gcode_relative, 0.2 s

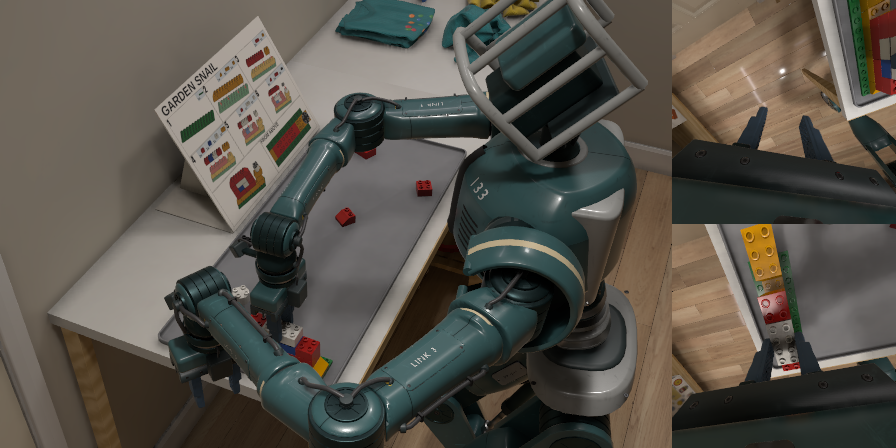R 418 123 94, 0 -1 -100, -18 -98 1, 30. L 458 315 142, 0 0 -100, -74 -67 0, 46. Base. Camera 73 1073 1188, 19 -73 -65, -97 -25 -1

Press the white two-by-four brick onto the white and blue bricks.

T1 G91 G1 X0.0 Y0.0 Z-6.9 A0.0 B0.0 C0.0 S18.6
